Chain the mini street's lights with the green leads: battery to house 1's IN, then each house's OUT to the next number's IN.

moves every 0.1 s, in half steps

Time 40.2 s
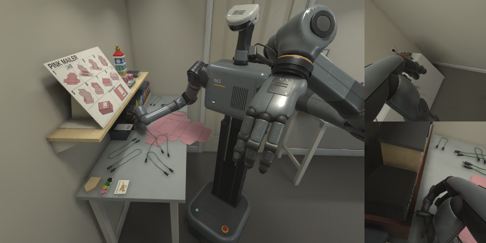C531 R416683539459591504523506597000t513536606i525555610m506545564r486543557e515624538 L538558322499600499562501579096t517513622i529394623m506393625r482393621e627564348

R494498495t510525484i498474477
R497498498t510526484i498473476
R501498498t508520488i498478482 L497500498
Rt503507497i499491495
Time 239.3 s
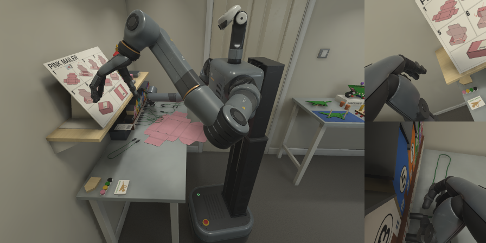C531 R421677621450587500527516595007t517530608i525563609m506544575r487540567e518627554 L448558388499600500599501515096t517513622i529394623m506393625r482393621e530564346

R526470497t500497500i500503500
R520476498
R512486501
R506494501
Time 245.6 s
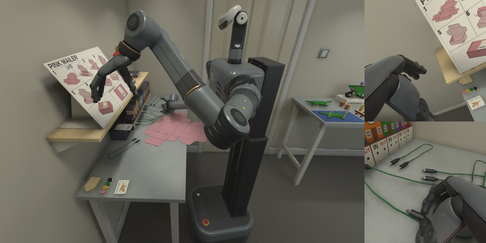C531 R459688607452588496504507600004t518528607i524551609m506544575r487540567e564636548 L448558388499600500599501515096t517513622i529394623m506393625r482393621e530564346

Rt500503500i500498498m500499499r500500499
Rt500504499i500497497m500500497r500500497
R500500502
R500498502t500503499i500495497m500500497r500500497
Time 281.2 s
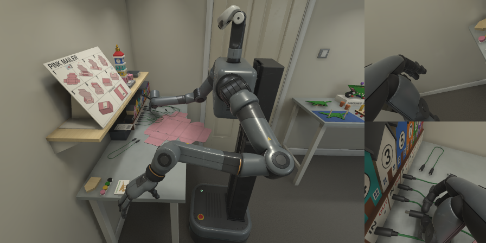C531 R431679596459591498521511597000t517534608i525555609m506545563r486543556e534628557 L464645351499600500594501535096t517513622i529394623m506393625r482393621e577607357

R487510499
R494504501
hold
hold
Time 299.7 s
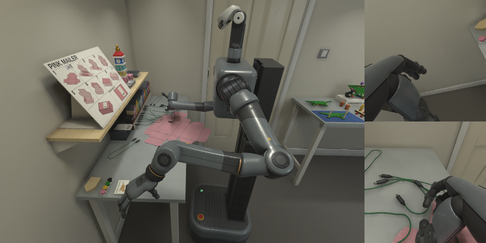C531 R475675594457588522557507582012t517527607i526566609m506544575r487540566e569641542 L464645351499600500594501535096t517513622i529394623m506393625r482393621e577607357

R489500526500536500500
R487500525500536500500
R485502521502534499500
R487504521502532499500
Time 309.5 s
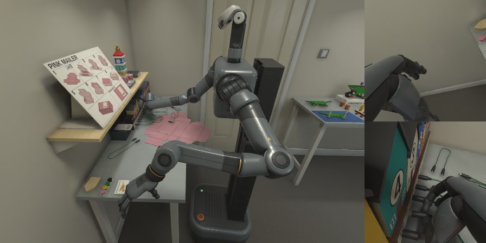C531 R421682596457590503522508597000t517533607i525554610m506545563r486543557e522625548 L464645351499600500594501535096t517513622i529394623m506393625r482393621e577607357

Rt503511495
Rt504513493i499488492m500500501
R491500495501500502500t505518491i499484489
R488498492502500506500t505518490i499483488
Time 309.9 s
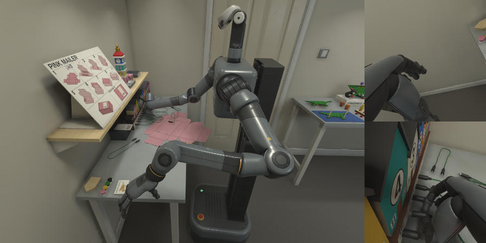C531 R421682595457590503523508597000t517534607i525554610m506545563r486543557e522625547 L464645351499600500594501535096t517513622i529394623m506393625r482393621e577607357

R486498488501500506500t505519490i499482488
R485498489501500506500
R483498490
R480498489
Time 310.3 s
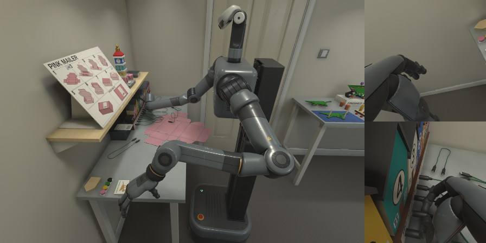C531 R420682595453588504524508597000t515535607i525555610m506545564r486543557e522625547 L464645351499600500594501534096t517513622i529394623m506393625r482393621e577607357

hold
R483498490 L497502497
Ri499481486
hold
Rt508516491i499482487
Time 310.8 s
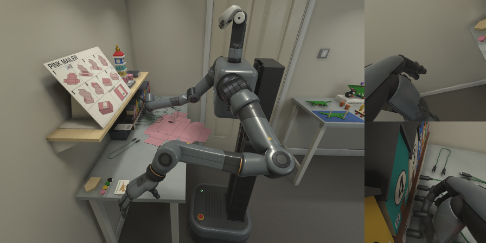C531 R419682595453588504524508597000t515535607i525555611m506545564r486543557e522625547 L464645351499600500594501535096t517513622i529394623m506393625r482393621e577607357

R491500495t507514492i499483488
R500500500t505510495i499487492
R500500500t502504499i500495498
R500500500t499500500i500501500 L498500501
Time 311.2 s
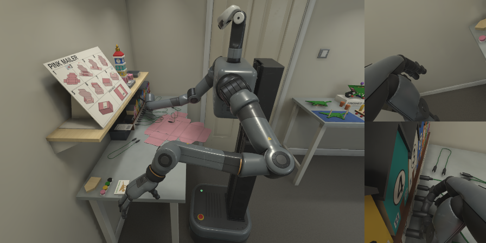C531 R419682595453588504523508597000t515535607i525555611m506545564r486543557e523626547 L464645350499600500594501535096t517513622i529394623m506393625r482393621e578607357

R500500500t499499500 L497500503
Rt500498500i500502500
Rt500497500i500502500
R501500502t500497500i500503500 L498500501
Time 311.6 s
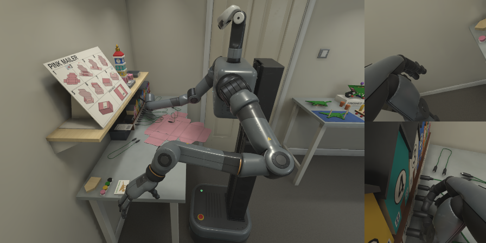C531 R419682595453588503522508597002t514533607i525558611m506545564r486543557e523626547 L464645351499600500594501535096t517513622i529394623m506393625r482393621e577607357

Rt500496500i500503500
Ri500503500
Rt500501500
R501502502498502501500t500503500
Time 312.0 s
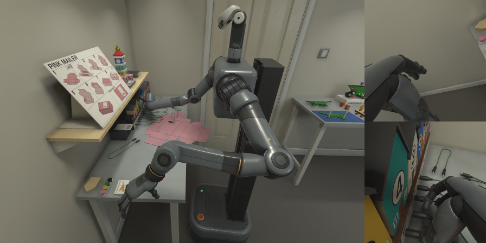C531 R420681595453588504523508597005t514531607i525559610m506545564r486543557e523626547 L464645351499600500594501535096t517513622i529394623m506393625r482393621e577607357

R502504499490512502500i500502500 L502500499
R503506497481522502500
R505506496476526504500
R507508497476526506500i500502501
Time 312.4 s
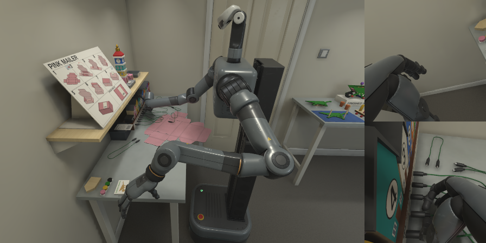C531 R421682594450587499537522590003t514533607i525560609m506545564r486543557e521625546 L464645351499600500594501535096t517513622i529394623m506393625r482393621e577607357

R504504500486516504500
R503502501
R500500500i500501501
Rt503502500i500497499m500499511r500497510
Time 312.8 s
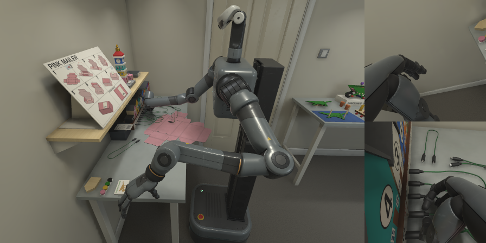C531 R421682594450586498541526588003t514533607i525561610m506545564r486543557e520624545 L464645351499600500594501535096t517513622i529394623m506393625r482393621e577607357

Rt503504501i499493499
hold
Rt501504500i499494499
Rt501501499i500497498 L502500499
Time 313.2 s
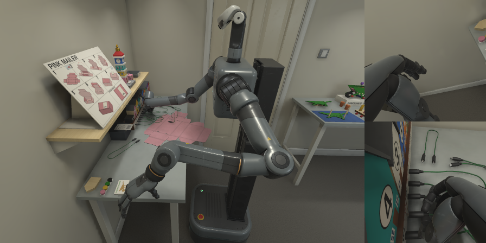C531 R421682594450586498541526588000t516535609i525555610m506544575r487540567e520624545 L464645351499600500594501535096t517513622i529394623m506393625r482393621e577607357

Rt502505496i500494495m500500498r500500498
Rt502509494i499491493m500500497r500500497
Rt502512494i499489493m500500497
Rm500500497r500500497
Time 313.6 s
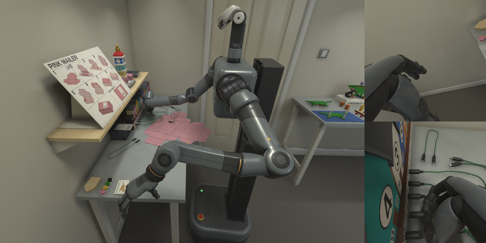C531 R421682594450586498541526588000t515536607i525554608m506544572r487540564e520624545 L464645351499600500594501535096t517513622i529394623m506393625r482393621e577607357

Ri499490495m500500497r500500497
Rm500500497r500500497
Rm500500497r500500497
hold
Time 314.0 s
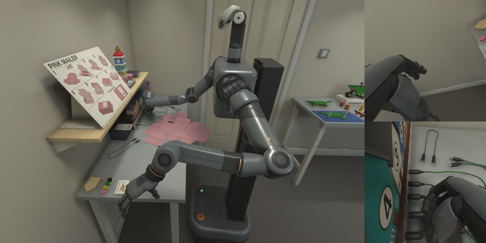C531 R421682595450586498541526588000t515537607i525554609m506544568r487540560e520624546 L464645351499600500594501535096t517513622i529394623m506393625r482393621e577607357

R497500497t504513494i499488493m500500497r500501497
R494500496t505517491i499484489m500500497
R489498494501500502500t505517490m500500497
R485498491t505517490i499483488m500501498r500501499
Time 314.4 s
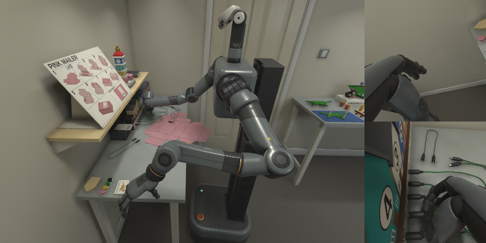C531 R421683595449586499542525587000t515539606i525554609m506544564r487541557e520624545 L464645351499600500594501535096t517513622i529394623m506393625r482393621e577607357

R479496487
R476496484500498504500
R473494483 L498502496
R471494482
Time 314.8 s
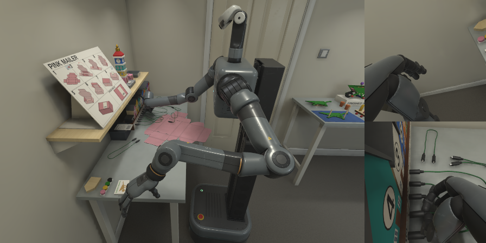C531 R420682594448586499542526587000t515541605i525556609m506545564r487542557e519623545 L464645351499600500594501534096t517513622i529394623m506393625r482393621e577607357

R469494483
R471496484 L497504497
hold
hold
hold
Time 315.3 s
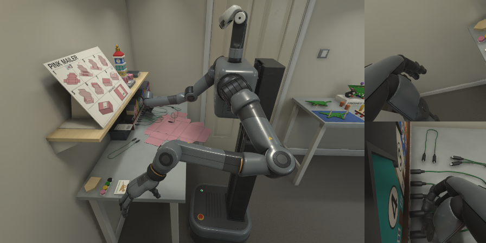C531 R419682594448586499543526587000t515541605i525556609m506545564r487542557e517622545 L465645351499600500594501534096t517513622i529394623m506393625r482393621e577607358

R480498489t507520487i498475480r500501500
R488498492t508522484i498472477
R496498495t508523484e510506509
R501500497 L497502497
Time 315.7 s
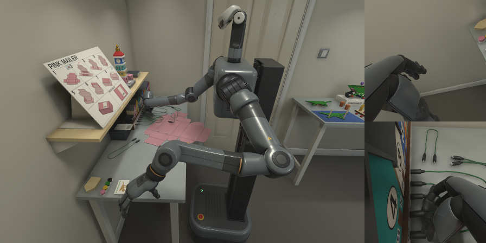C531 R420682594448585499542527587000t515542605i525556610m506545564r486543557e519623546 L464645351499600500594501535096t517513622i529394623m506393625r482393621e578607358

R501500497i498472476
Ri498472476 L497500499
R498500496t506515490i498478483m500499502r500499502
R499500498t503501498i499493494m500498507r500499505 L496502502
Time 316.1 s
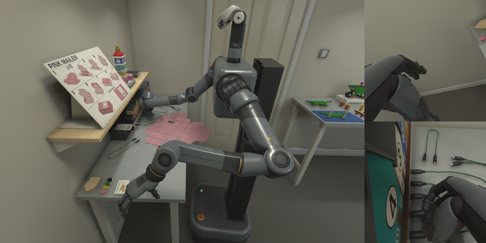C531 R420682594448585499541526587000t515543605i525556610m506545564r486543557e519624546 L464645351499600500594501535096t517513622i529394623m506393625r482393621e578607357

Rt502490503i500504499m500500508r500497507 L498502501
Rt502488503i500506499m500501507r500498507
Rt503489503i501506500m500500505r500499505
Rt502493501i501505500
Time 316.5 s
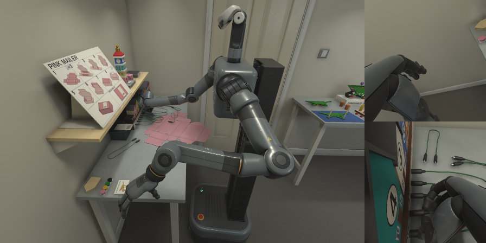C531 R420682594448585498540526588002t517533607i525560608m506544572r487540565e520624546 L464645351499600500594501535096t517513622i529394623m506393625r482393621e577607357

R502502504 L499500503
R503502503m500500501
R503498503t499499500i500503501
R505492502t499500500i500504502
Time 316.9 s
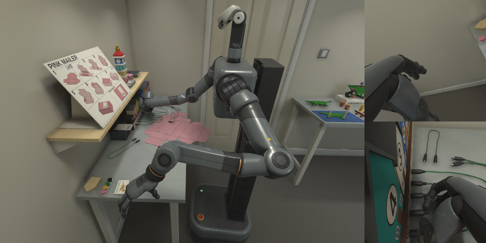C531 R420682594448585498540526588007t518529608i525562608m506544575r487540567e520624546 L464645351499600500594501535096t517513622i529394623m506393625r482393621e577607357

R512482502t499501500i500504502 L500498500
R517474499t499499500i500505501
R523468499t500499500i500501500
R528468499t500498500
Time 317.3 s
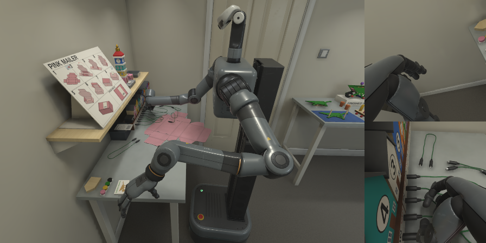C531 R424677594448585499540526588010t517529608i526567610m506544575r487540567e525627547 L463645351499600500594501535096t517513622i529394623m506393625r482393621e577607357

R523476497 L502500499
R514484496 L502500499
R506492499
hold
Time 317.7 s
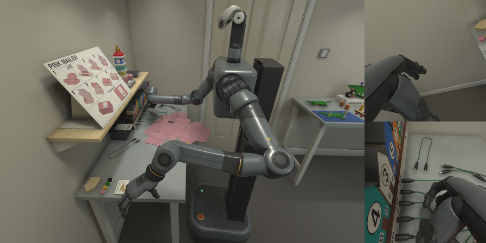C531 R427673594448585498540526588011t517527608i526566609m506544575r487540567e529629547 L464645351499600500594501535096t517513622i529394623m506393625r482393621e577607357

hold
R500500500
R502498499
R506496499
R515492500t500498500i500501500
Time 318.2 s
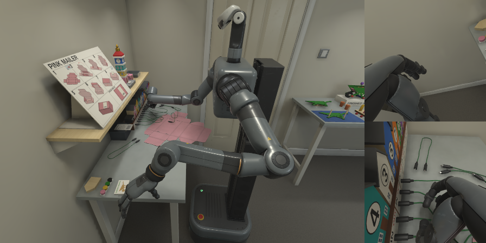C531 R428673594448585498540526588011t517527608i526566609m506544575r487540567e529630547 L464645351499600500594501535096t517513622i529394623m506393625r482393621e577607357

R526486500
R536484498501496497500t500498500i500502500 L500500500
R537488495502488495500t500493501i501507500
R533492490501478491500t500498500i500502499
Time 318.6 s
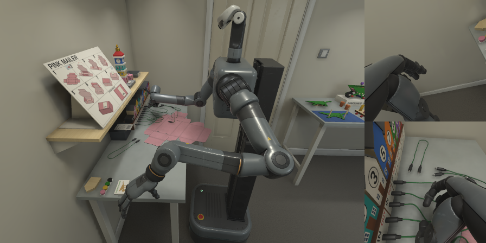C531 R435670593449586497537525590016t517524608i526569610m506544575r487540567e536633547 L464645351499600500594501535096t517513622i529394623m506393625r482393621e577607357

R528498488500472489500t500494500i500506499
R522502486502466488500t500498500i500502500
R522502484503464488500t500493500i501507500e533506521
R522502486503466488500t500497500i500502500e532504523
